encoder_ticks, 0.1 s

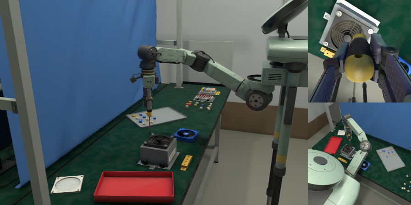R joints 15 117 -85 76 -64 101 37, 721 258 277, 0 0 -100, 48 -88 0, 30. Torso joints 605. Base. Camera 257 1463 712, 32 -89 -31, -94 -33 -2
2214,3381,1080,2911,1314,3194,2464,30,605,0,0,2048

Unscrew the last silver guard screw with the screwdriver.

2232,3382,1087,2926,1317,3193,2784,21,605,0,0,2048
